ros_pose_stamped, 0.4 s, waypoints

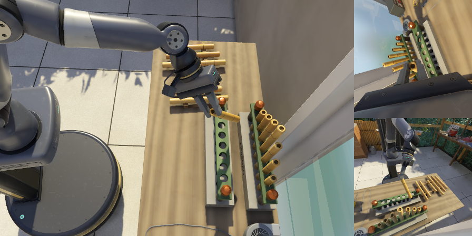R 670 -115 264, 44 -52 -73, -76 22 -62, 20. Base. Camera 508 -436 903, 9 44 -89, 99 -15 3
pose: {position: {x: 0.6705, y: -0.1154, z: 0.2644}, orientation: {x: -0.506, y: 0.780, z: -0.365, w: 0.047}}
gripper: {position: 0.0204}
base: {forward: 0.0000, left: 0.0000, turn_left: 0.000}

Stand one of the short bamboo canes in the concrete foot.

pose: {position: {x: 0.6832, y: -0.1932, z: 0.2834}, orientation: {x: -0.643, y: 0.678, z: -0.341, w: -0.102}}
gripper: {position: 0.0000}
base: {forward: 0.0001, left: 0.0001, turn_left: 0.000}
